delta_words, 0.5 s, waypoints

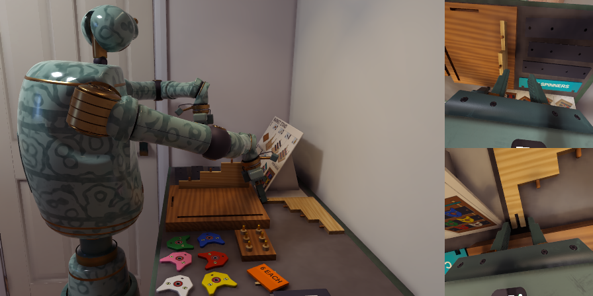R 155 471 1167, 34 94 3, 10 0 -99, 38. L -67 309 1289, 9 99 -9, 5 9 99, 40. Base. Camera 504, 0 24 97, 100 -2 0

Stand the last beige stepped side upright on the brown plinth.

R down 7 tipaway 0 close 38 L right 0 B500500500
